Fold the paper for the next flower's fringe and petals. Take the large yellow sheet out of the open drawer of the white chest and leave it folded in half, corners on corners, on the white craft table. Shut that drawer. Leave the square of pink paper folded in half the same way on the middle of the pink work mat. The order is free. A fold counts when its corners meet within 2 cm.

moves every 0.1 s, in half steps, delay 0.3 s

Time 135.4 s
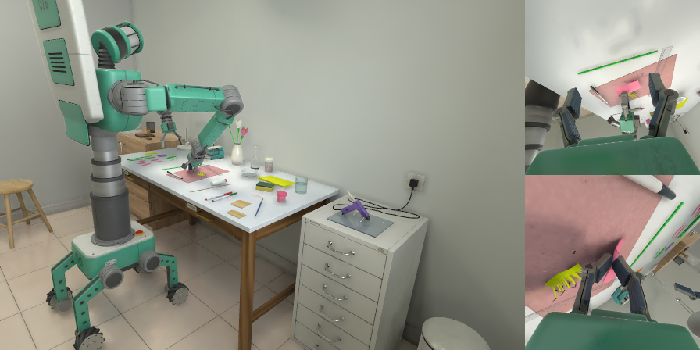C518 R410631659466573560437435543014e469530584 L376607694528593475579493562098e287518727

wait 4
R498496501
hold
hold
hold
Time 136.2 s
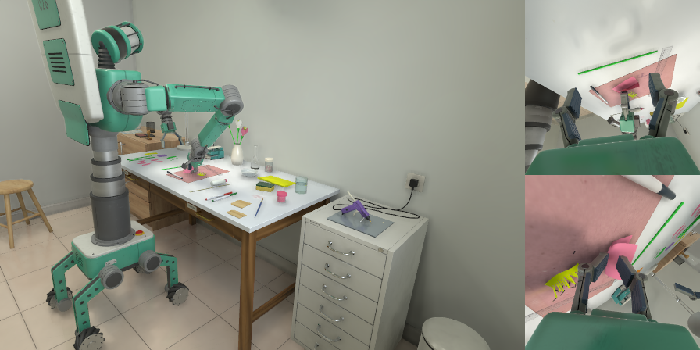C518 R410631659467573560437436543016e469530584 L376607694528593475579493562098e287518727

R505486488
R511474478
R514466475499498498500
R513464480498492494500
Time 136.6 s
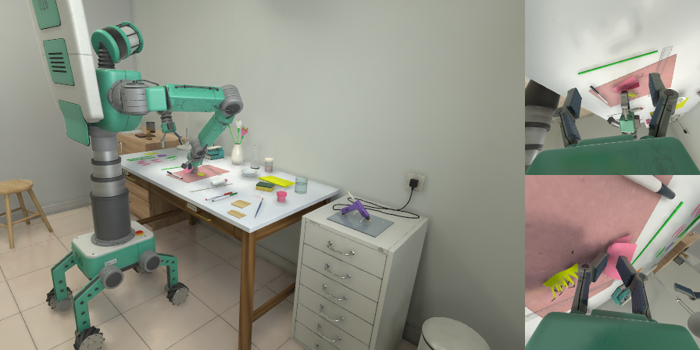C518 R410631659467573560437436543016e469530585 L376607694528593475579493562098e287518727

R509468487496482486500
R505476495495474483500
R504480501492470479500
R505482503492470479500
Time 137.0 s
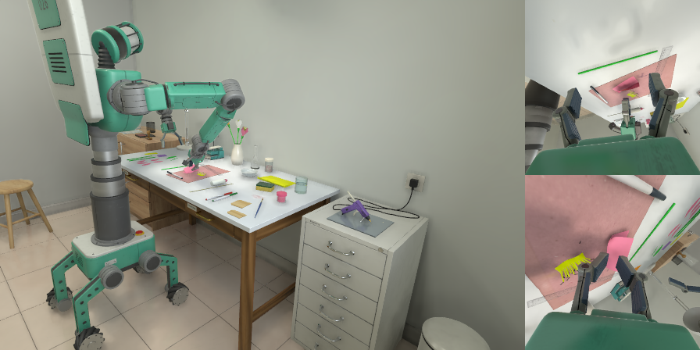C518 R413625655467574559435437542016e470522581 L376607694528593475579493562098e287518727

R503480503494470479500
R503482503494470479500
R501482504492468479500
R501486504492468479500
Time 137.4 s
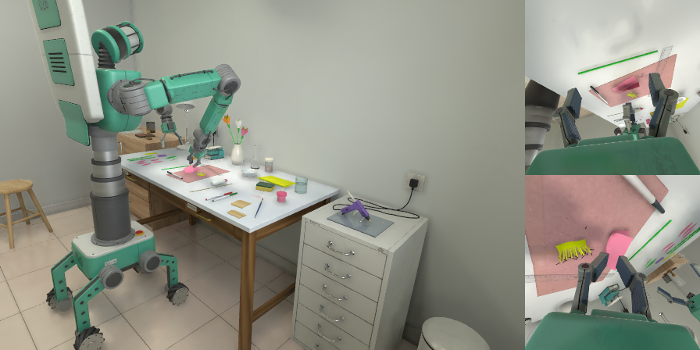C518 R414621655466581548419449529016e463508590 L376607694528593475579493562098e288518727

R501488504492470479500
R499490504495470481503
R497492505495468483500
R497496505496466485505
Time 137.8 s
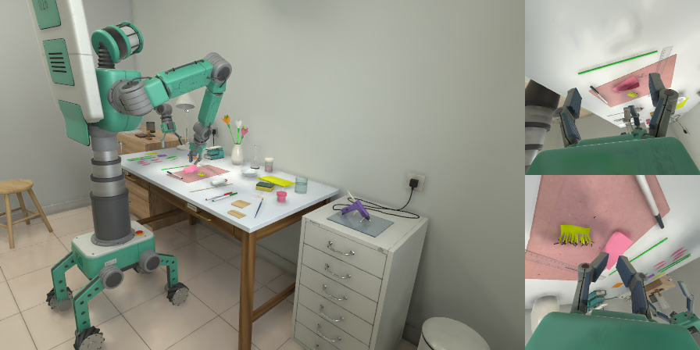C518 R414617656470589535407465509016e448494600 L376607694528593475579493562098e288518727

R499496502494466485500
R499498502494466485504
R497498503494466485500
R497498503496466486500
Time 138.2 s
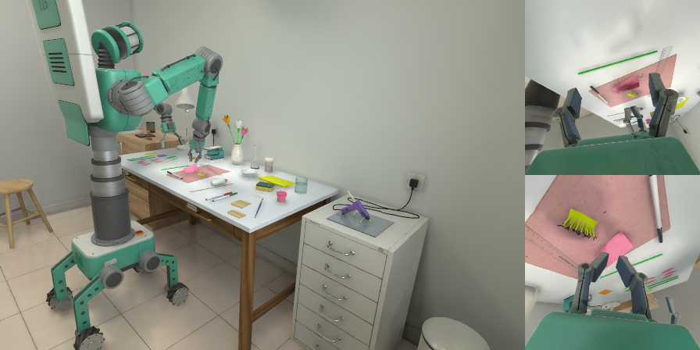C518 R414617657474593526404476489019e441491605 L376607694528593475579493562098e288518727

R497498505496466486500
R497500505496466485504
R495502504494466485500
R495500505494466485500
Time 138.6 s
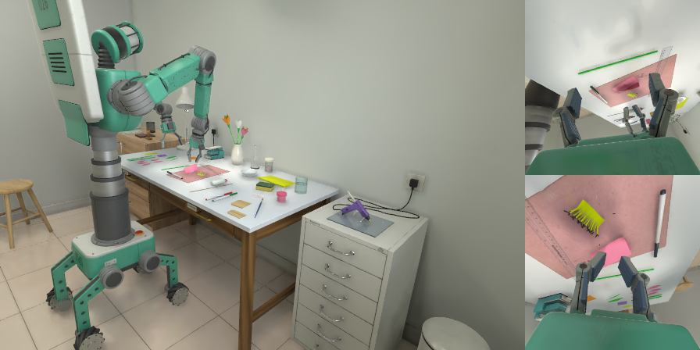C518 R413617658479596516407485466023e434490609 L376607694528593475579493562098e288518727

R495500505494466487500
R495500505496466486504
R495502504496466485500
R497500505496468485500
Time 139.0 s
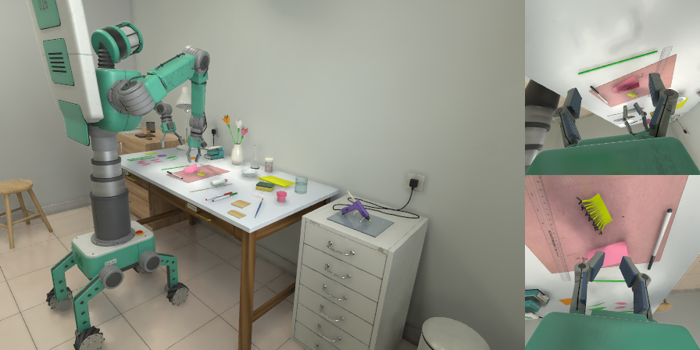C518 R413617660486599507418493444027e426490614 L376607694528593475579493562098e288518727

R497500503497472488500
R499500502497478490500e489510507
R498498501498488494500
hold
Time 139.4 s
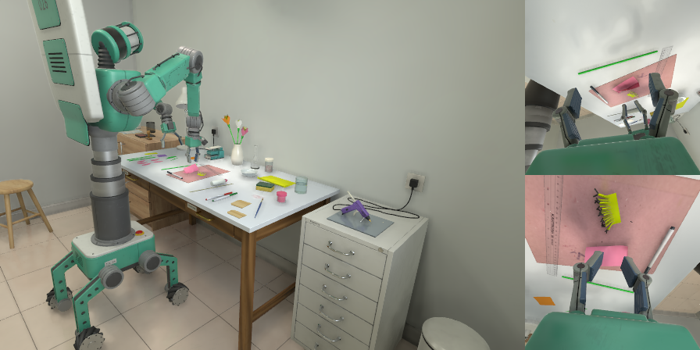C518 R412618661497600501436499423031e417490618 L376607694528593475579493562098e288518727

hold
R501498498500500500500
hold
R499500498500498500500
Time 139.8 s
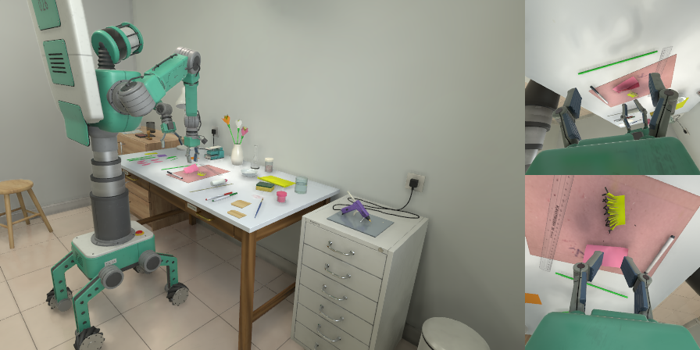C518 R411618662500600500442500419031e416491619 L376607694528593475579493562098e288518727

R496508501500492500500e512518505
R493520506500486500500e521532509
R492532510500482500500e524546512
R492542510500480500500e524552512
